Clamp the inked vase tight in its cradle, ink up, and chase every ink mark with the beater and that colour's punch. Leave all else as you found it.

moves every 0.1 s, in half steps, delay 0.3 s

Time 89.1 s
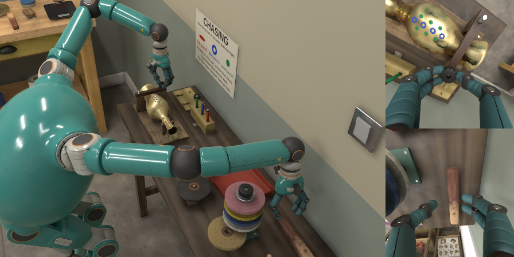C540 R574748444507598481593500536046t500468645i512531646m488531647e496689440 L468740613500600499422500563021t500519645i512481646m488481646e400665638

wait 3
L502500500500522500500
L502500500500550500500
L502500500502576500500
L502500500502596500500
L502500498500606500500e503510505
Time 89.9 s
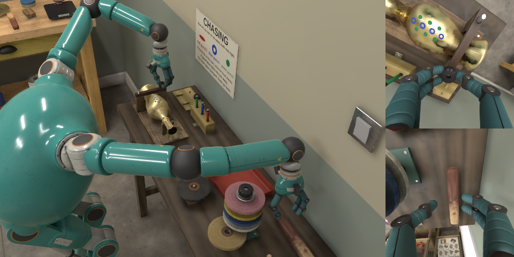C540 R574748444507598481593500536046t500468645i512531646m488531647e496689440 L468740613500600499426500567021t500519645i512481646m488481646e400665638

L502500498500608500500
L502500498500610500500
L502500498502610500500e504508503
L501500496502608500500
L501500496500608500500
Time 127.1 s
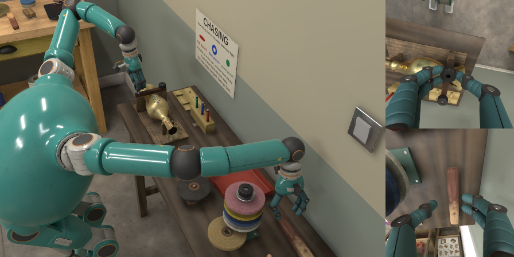C540 R574748444507598481593500536046t500468645i512531646m488531647e496689440 L443735601510599501446505584022t500519645i512480646m488480646e379672646

L500510500
L500510500
L500510500
L500510500
L500510500
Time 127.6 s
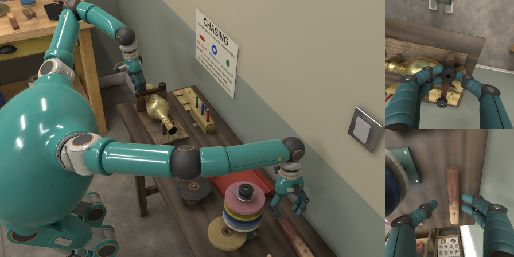C540 R574748444507598481593500536046t500468645i512531646m488531647e496689440 L443738601510599501446505584022t500519645i512480646m488480646e379672646

L500510500
L500500500t500476489i500519492m500521492
Lt500475488i500520492m500522491
hold
hold
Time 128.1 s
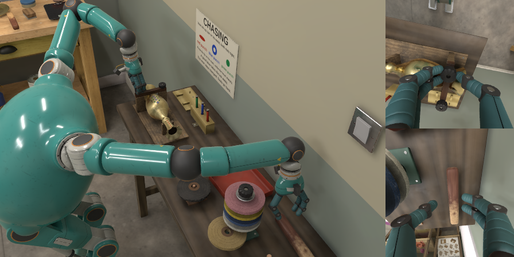C540 R574748444507598481593500536046t500468645i512531646m488531647e496689440 L443740601511599501446505584022t500519645i512480646m488480646e379673647

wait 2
L500500500500522500500t500476489i500519492m500520492
L500500500500550500500t500479491i500517494m500518493
L502500500502578500500
L502500500502598500500
L502500500500606500500t500476489i500519493m500521492e498506502
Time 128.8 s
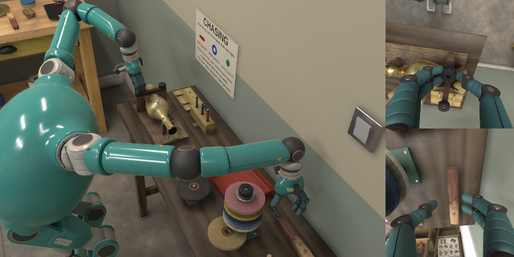C540 R574748444507598481593500536046t500468645i512531646m488531647e496689440 L443739601510599500456505590022t500519645i512480646m488480646e379673647

L502500498500608500500t500477490i500518493m500519493
L502500498502610500500t500474488i500520492m500521491
L502500498502610500500t500471486i500522491m500523490
L501500496500610500500t500470484i500523490m500525489e516500499
L501500496500610500500
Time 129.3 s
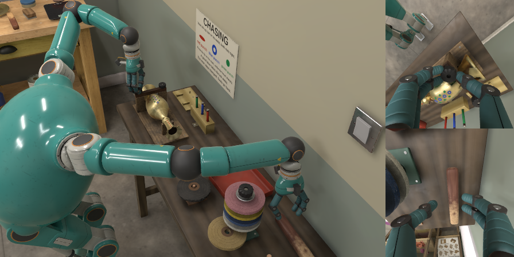C540 R574748444507598481593500536046t500468645i512531646m488531647e496689440 L444740601506599492544504590022t500520645i512481646m488481646e378675648

L499500496502610500500
L499500494502610500500e525498496
L499500494502610500500
L497500495502610500500
L497500495500610502500
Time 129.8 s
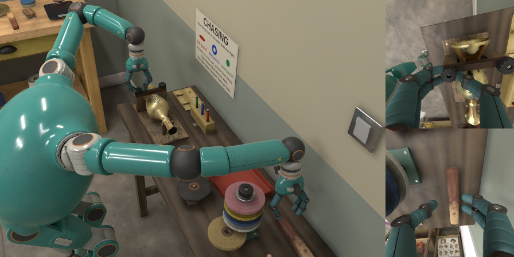C540 R574748444507598481593500536046t500468645i512531646m488531647e496689440 L444740601497600491599504510022t500520645i512481645m488481646e383676648

L495502495502608502500e521498495
L495502495502608500500
L494500497502610500500
L492500497502610502500e511500498
L492502499502610502500
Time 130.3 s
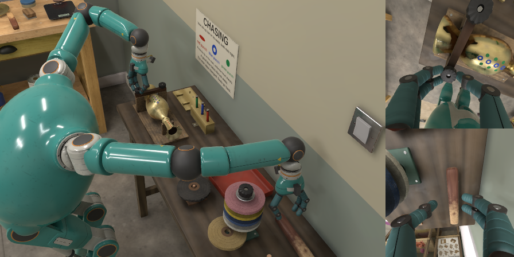C540 R574748444507598481593500536046t500468645i512531646m488531647e496689440 L444740600491600498561505421022t500519645i512481645m488481646e390677647

L492502499502610500500
L494500501502610500500
L494500501502608502500e493502503
L494502501502608502500
L495502503502610500500
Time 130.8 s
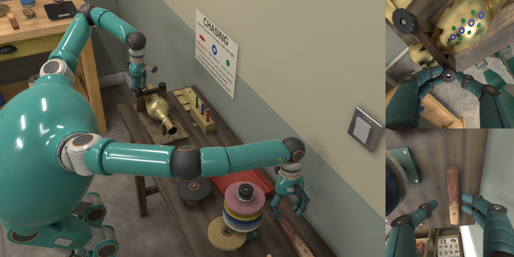C540 R574748444507598481593500536046t500468645i512531646m488531647e496689440 L444740600494600508465505406022t500519645i512480646m488481646e393678646

L495500503502610500500e481506507
L495500503502608500500
L497502504502608500500
L497502504502610500500e472508508
L499500504502602500500
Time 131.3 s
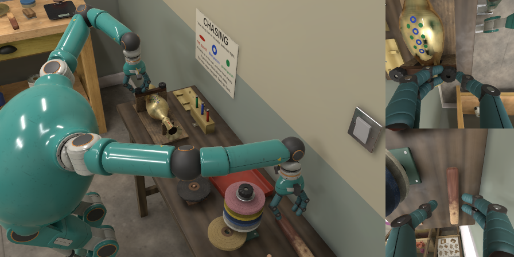C540 R574748444507598481593500536046t500468645i512531646m488531647e496689440 L443740600503599510402505479022t500519645i512480646m488480646e390679648

L499500504502564500500
L500500502500524500500
Lt500474488i500522492m500523491
Lt500475488i500521492m500522491
Lt500483493i500514495m500515495
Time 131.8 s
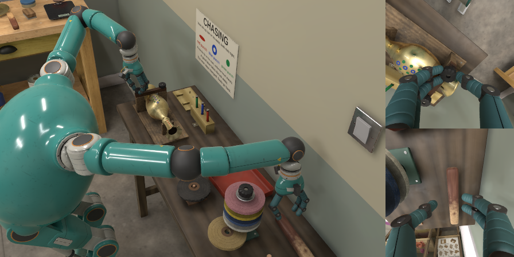C540 R574748444507598481593500536046t500468645i512531646m488531647e496689440 L443740601510599506417505555022t500519645i512480645m488480646e384681649

L500502500500498500500t500494498i500505498m500505498
L500502500500494500500t500501500i500499500m500499500
L500502500500486500500t500502500i500498500m500498500
L500502500500472502500t500503500i500497500m500498500
L500500500500440502500t500504500i500496500m500497500
L500500498498408502500t500508500i500492500m500493500e519488493
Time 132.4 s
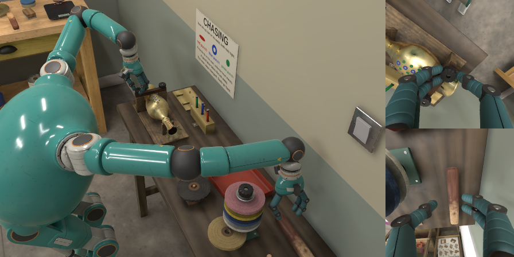C540 R574748444507598481593500536046t500468645i512531646m488531647e496689440 L443740601509599505415505553025t500521645i512478646m488478647e384681649

L500500498498394500500i500493501
L500500498498390500500i500497501m500496500
L500500498496390499500
L500500498496390499500e509490493
L502500498498390500500
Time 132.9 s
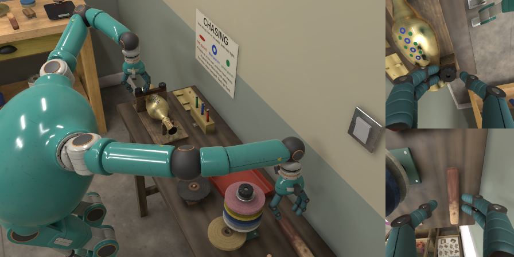C540 R574748444507598481593500536046t500468645i512531646m488531647e496689440 L443740601503600509401504484040t500528645i512471646m488472647e388680648

L502498498498390498500
L502500498498390498500
L502500500498390498500e496494499
L502500500498392498500
L502500500498392498500
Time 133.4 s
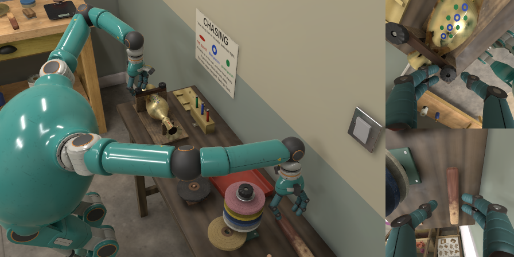C540 R574748444507598481593500536046t500468645i512531646m488531647e496689440 L443740600496600506462504407041t500530645i512471647m488471647e391678647

L502502502498390498500e488494500
L502500502498390498500
L500498500501390496500
L500500500500390498500e488494500
L500500502500390498500
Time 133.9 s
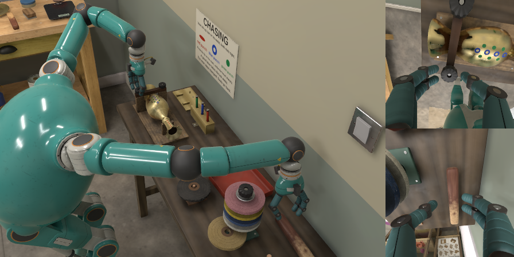C540 R574748444507598481593500536046t500468645i512531646m488531647e496689440 L444740601495600499559503419041t500530645i512471647m488471647e389677647

L500500502500390498500
L500500502500390498500e488492498
L500500502502390500500
L500500502502392500500
L500500502502392500500
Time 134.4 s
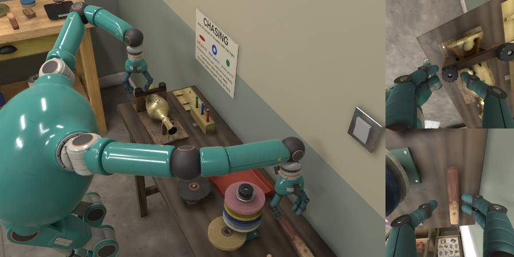C540 R574748444507598481593500536046t500468645i512531646m488531647e496689440 L444740601499600497600501508041t500530645i512471647m488471647e385676647

L498500502500390500500e497490495
L498500500500390500500
L498500500500390500500
L500500500500390502500
L500500500500390502500e503490494
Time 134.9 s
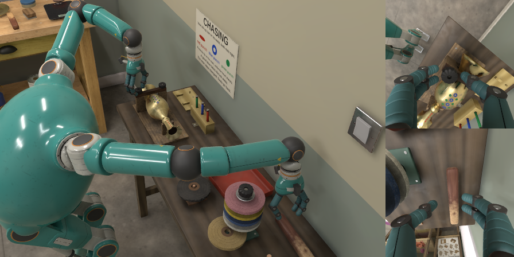C540 R574748444507598481593500536046t500468645i512531646m488531647e496689440 L444740601501600499546501589041t500530645i512471647m488471647e384674647

L498500500500398502500
L498500500500436500500
L500500500500476500500
hold
hold
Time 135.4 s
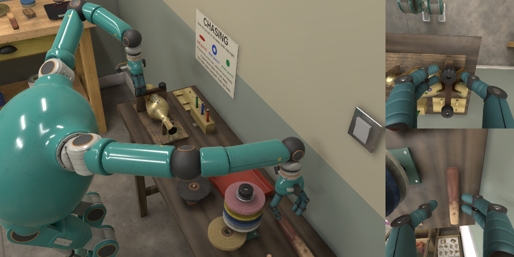C540 R574748444507598481593500536046t500468645i512531646m488531647e496689440 L443740601500600500454500589041t500530645i512471647m488471647e384672646

L500500500500508500500t500497501i500505500m500504500
L500500500500518500500t500489501i500512500m500512500
L500500500500534500500t500489500i500512500m500512500
L500500500502552500500t500496499i500504499m500503499
L502500500502576500500t500487495i500510496m500510496e502500500
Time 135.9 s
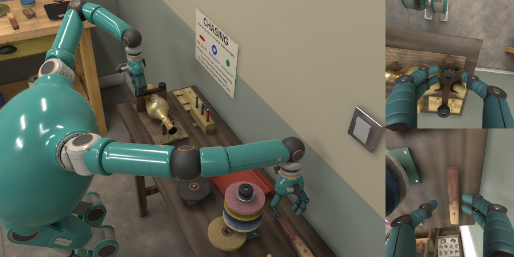C540 R574748444507598481593500536046t500468645i512531646m488531647e496689440 L443740601500600500453500588038t500528645i512473647m488473647e384672646

L502500500500594500500t500476488i500518492m500519492
L502500500500604500500t500470484i500523490m500524490
L502498498502606500500i500521491e504502501
L502498498502606500500t500470485i500522491m500525490
L501498496500606500500
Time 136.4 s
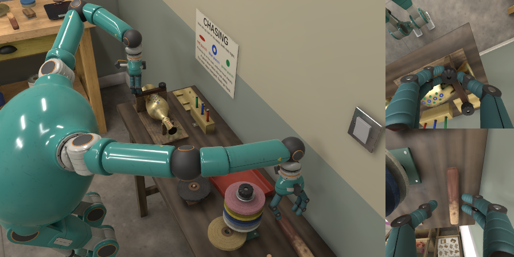C540 R574748444507598481593500536046t500468645i512531646m488531647e496689440 L443740601500600500516500599022t500520645i512482646m488480646e384673646

L501498496500606500500
L501498496502606500500i500521491m500524490e504502501
L499498496502606500500
L499498494502608500500
L497498495502608500500e502504500
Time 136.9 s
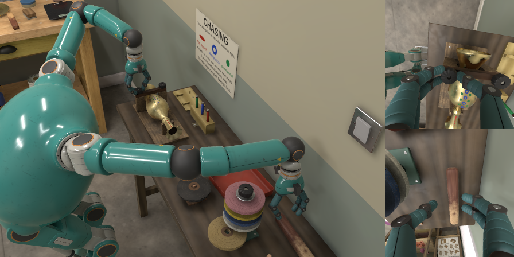C540 R574748444507598481593500536046t500468645i512531646m488531647e496689440 L444740601500600500591500541021t500520644i512483645m488480646e385675647

L497498495500606500500
L497498495500606502500
L495498495502606502500e502500500
L495498495502606500500
L494498497500606500500
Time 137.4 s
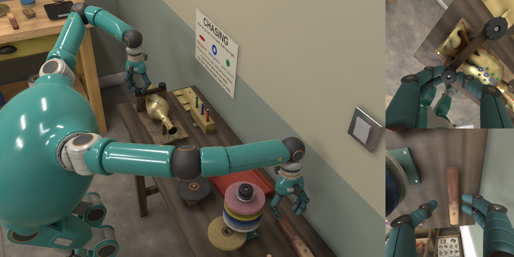C540 R574748444507598481593500536046t500468645i512531646m488531647e496689440 L444740601501600500585500447022t500520644i512483645m488481646e386677647

L492498497500608502500
L492498499502608502500e498502502
L492498499502606500500e496498499
L494498499502606500500
L494498501500606502500
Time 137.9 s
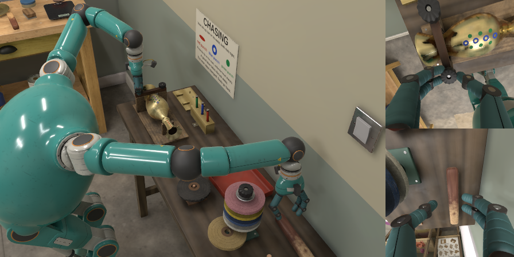C540 R574748444507598481593500536046t500468645i512531646m488531647e496689440 L444740600500600500502500400022t500520644i512483646m488480646e386678648

L494498501500606502500
L493498503502606500500e496504501
L495498503502606500500
L495498503502606500500
L497498504502606502500e500502502
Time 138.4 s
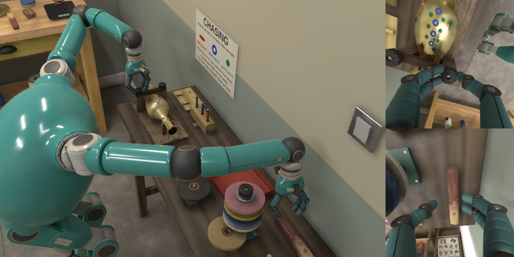C540 R574748444507598481593500536046t500468645i512531646m488531647e496689440 L444740600501600500418500442022t500520644i512482646m488480646e386680648

L497498504502606502500
L497498504502600500500
L497498504500562500500
L500498502500522500500
L500498502
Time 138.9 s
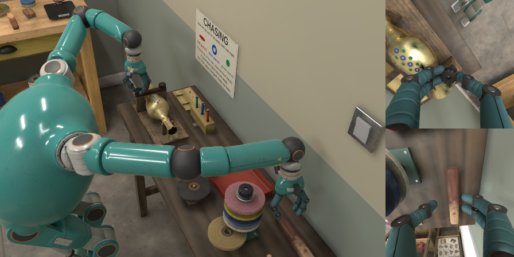C540 R574748444507598481593500536046t500468645i512531646m488531647e496689440 L443740601500600500407500536021t500520644i512482646m488480646e386681649

hold
Lt500478490i500517493m500520492
Lt500492497i500506498m500507498
L500498502502494500500t500501500i500499500m500499500
L500498502500484500500t500502500i500498500m500498500
L500500502500470500500t500503500i500497500m500497500
L500500500500438500500t500504500i500497500m500497500e500494498
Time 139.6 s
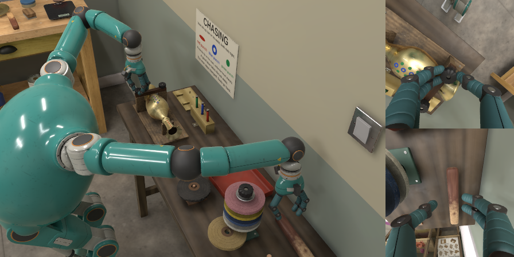C540 R574748444507598481593500536046t500468645i512531646m488531647e496689440 L443740601501600500415501553022t500520644i512482646m488479646e386682649

L500500500500408500500t500507500i500491500m500494500
L500500500498392500500t500506501i500490500e499490496
L498500500498390500500
L500500498498390500500i500497500
L500500498498390500500t500501500i500501500e498492498
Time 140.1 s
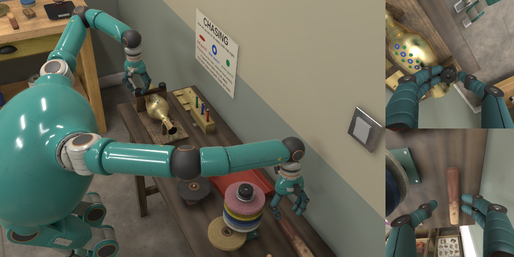C540 R574748444507598481593500536046t500468645i512531646m488531647e496689440 L443740601501600501401501511033t500525645i512477646m488475647e386681649

L500500498500390500500t500501500
L500500498500390500500
L502500498500390500500
L502500500498390498500e496492497
L502500500498390498500
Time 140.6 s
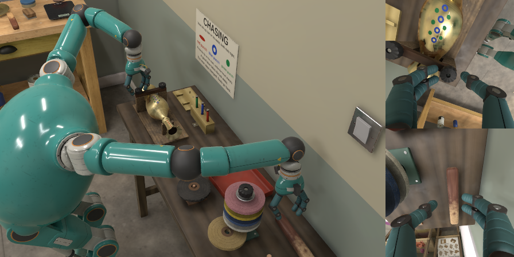C540 R574748444507598481593500536046t500468645i512531646m488531647e496689440 L443740600500600500439500421042t500530645i512470646m488471647e386679648

L500500500500390500500
L502500500500390500500e501488496
L502500500498390500500
L502500500498390500500
L500500502500390500500
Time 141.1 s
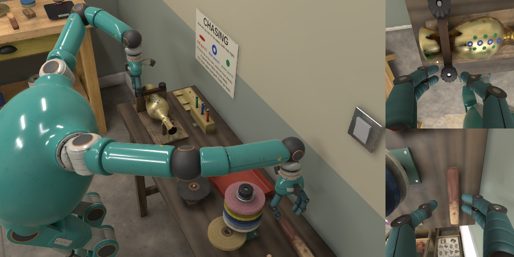C540 R574748444507598481593500536046t500468645i512531646m488531647e496689440 L443740600500600500535500407042t500530645i512471646m488471647e386678648

L500500502500390500500e498492498
L500500502500390498500
L500500500498390498500
L500500500498390500500e496492497
L500500502498390500500
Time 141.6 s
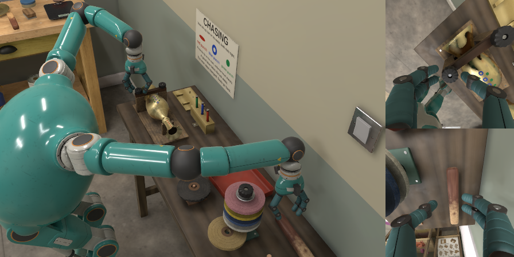C540 R574748444507598481593500536046t500468645i512531646m488531647e496689440 L444740601500600500598500481042t500530645i512471646m488471647e386676647

L500498502500390500500
L500500502500388500500
L500500500498388500500e499490496
L498500500498390500500
L498500500498390500500
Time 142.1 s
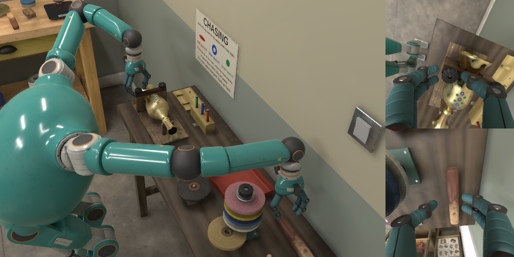C540 R574748444507598481593500536046t500468645i512531646m488531647e496689440 L444740601501600500567499574042t500530645i512471646m488471647e385674647

L498502500500390500500
L498500500500398500500e497488495
L500500500500436500500
L500498500500476500500
L500500500
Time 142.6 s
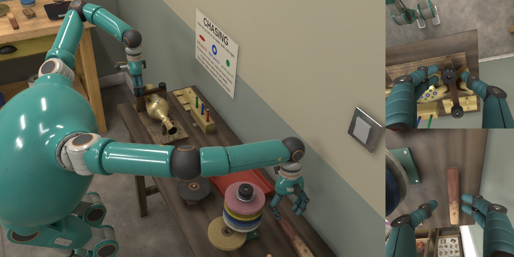C540 R574748444507598481593500536046t500468645i512531646m488531647e496689440 L443740601500600500471500596042t500530645i512471646m488471647e385673646

hold
L500500500500502500500t500496500i500504500m500504500
L500500500500508500500t500488500i500511500m500512500
L500500500500518500500t500488500i500511500
L500500500500534500500t500497500i500502500m500502500
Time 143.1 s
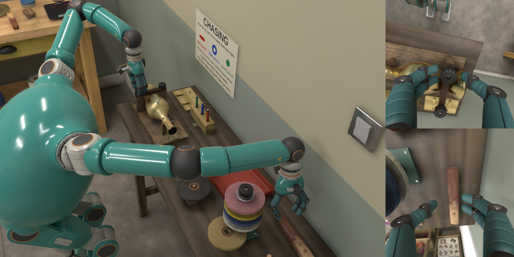C540 R574748444507598481593500536046t500468645i512531646m488531647e496689440 L443740601500600501445500584042t500530645i512471646m488471647e384672645

L500500500500552500500t500490496i500507498m500508497
L500500500500576500500t500479490i500514494m500516493
L502500500500596500500t500473486i500520492m500521491
L502500500502604500500m500521492e502502500
L502498498502606500500t500476489i500516494m500520493
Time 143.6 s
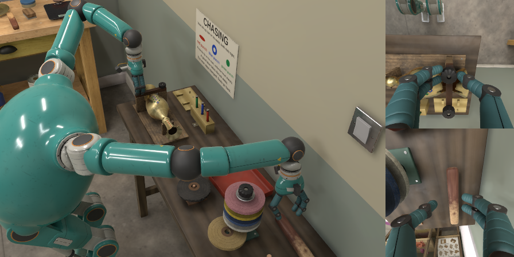C540 R574748444507598481593500536046t500468645i512531646m488531647e496689440 L443740601500600500468500595026t500522646i512479646m488478647e384672646

L503498496500608500500t500478490i500515495
L501498496500608500500m500519493
L501498496502608500500t500474488i500517494m500521492e502500500
L501498496502608500500t500471486i500519493m500523491
L499498494500608500500t500470485i500520492m500525490
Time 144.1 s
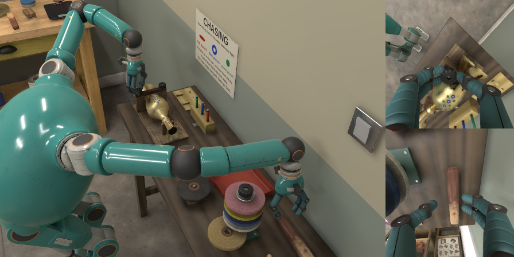C540 R574748444507598481593500536046t500468645i512531646m488531647e496689440 L444741601500600500557500582022t500520644i512482645m488480646e385675647

L499498494500608500500
L497500493502606500500e504502501
L497500493502606500500
L497498495500608502500
L495498495500608502500e500502500
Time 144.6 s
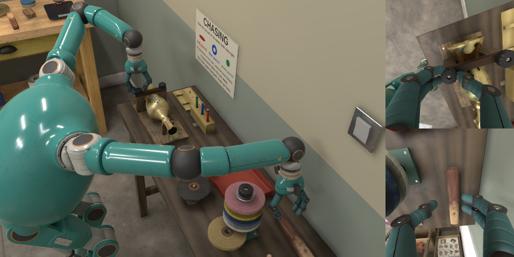C540 R574748444507598481593500536046t500468645i512531646m488531647e496689440 L444741601501600500600499496021t500520645i512483645m488480646e386676647

L495500495502608500500
L493500495502608500500
L492500497502608502500
L492500499500608502500e498504502
L492500499500608502500e496502501
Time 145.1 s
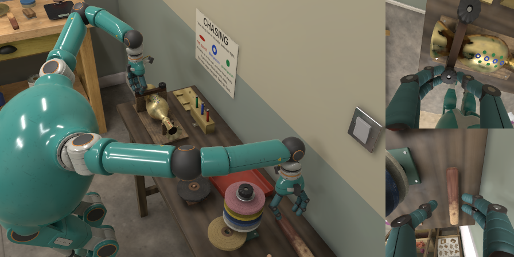C540 R574748444507598481593500536046t500468645i512531646m488531647e496689440 L444741601501600501552500414021t500519644i512483645m488480646e386677647

L492500501502606502500e498504502
L492500501502606502500e500506502
L493500503502608502500e497506504
L493500503502608500500
L495500503502608500500
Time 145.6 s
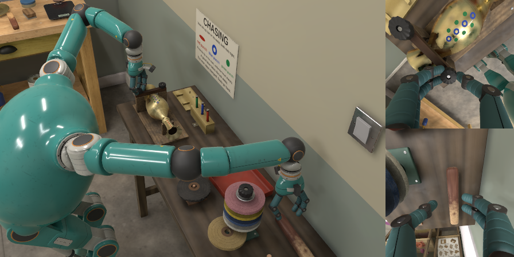C540 R574748444507598481593500536046t500468645i512531646m488531647e496689440 L444741600501600500456501410021t500519644i512482646m488480646e386679648

L495500505502608502500
L497500506502606502500e498502502
L497500504502606502500
L499500504500600500500
L499500504500564500500
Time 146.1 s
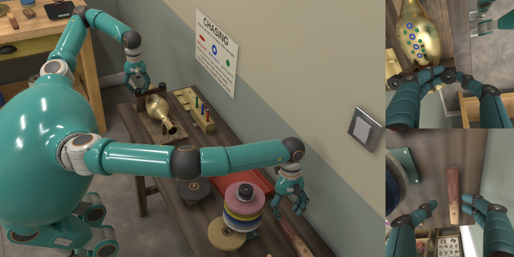C540 R574748444507598481593500536046t500468645i512531646m488531647e496689440 L443741600501600501401501488021t500519644i512482646m488479646e387681649

hold
hold
hold
Lt500478490i500516494m500520493
L500500502500494500500t500492497i500506498m500507498
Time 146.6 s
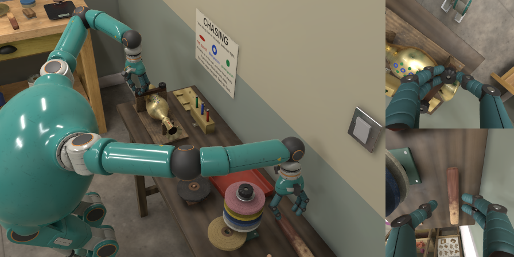C540 R574748444507598481593500536046t500468645i512531646m488531647e496689440 L443741601501600500415501553021t500519644i512482646m488479646e386682649

L500500502500484500500t500501500i500499500m500499500
L500500502500470500500t500502500i500498500m500498500
L500500502500438502500t500503500i500497500m500497500e501490496
L500500500500406500500t500504500i500497500m500497500
L500500500500390500500t500508500i500492500m500493500
L500500500498388500500t500507501i500491501m500495500
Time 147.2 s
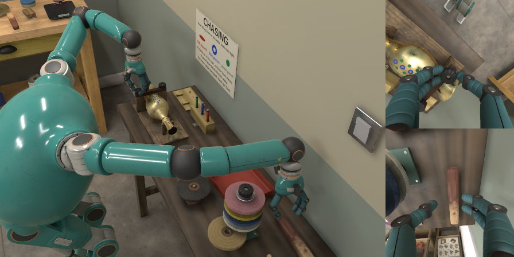C540 R574748444507598481593500536046t500468645i512531646m488531647e496689440 L443741601501600500410501543026t500521645i512480646m488477647e386682649

L500500500498390500500i500491501m500497500e496490497
L500500498500390500500i500497501
L500500498500390500500
L500500498498390500500i500502500
L502500500498390498500e496492497
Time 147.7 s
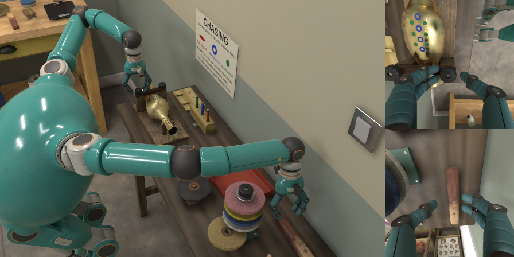C540 R574748444507598481593500536046t500468645i512531646m488531647e496689440 L443741601500600500412500452041t500529645i512471647m488471647e386680649

L502500500500390500500
L502500500500390500500
L502500500500390500500e500492498
L502500500500390498500
L500500500498390498500
